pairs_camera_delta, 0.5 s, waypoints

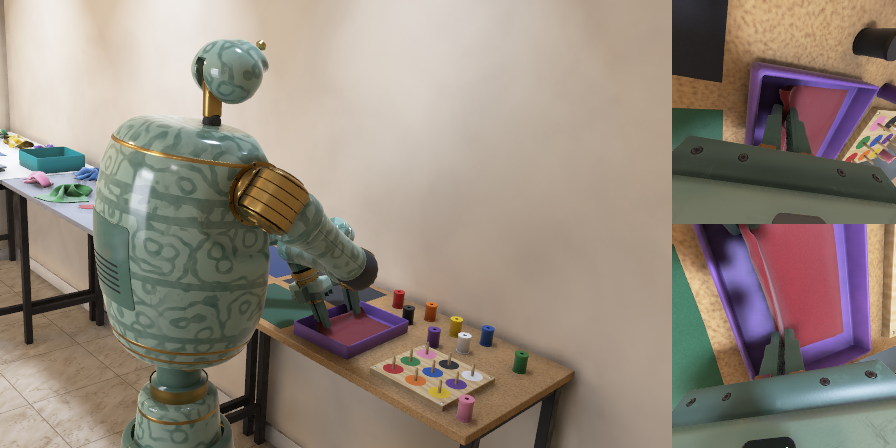R -29 253 1777, 35 92 17, 70 -14 -70, 5. L 49 230 1876, 21 98 1, 71 -15 -69, 8. Base. Camera 754, 8 -96 -28

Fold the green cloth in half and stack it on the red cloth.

R: position x=+0 y=-3 z=+0 rotation rx=-0.3 ry=+0.1 rz=-0.3 grip=+15 | L: position x=-1 y=-3 z=+0 grip=+11 | base forward=+0 left=+0 turn_left=+0.0
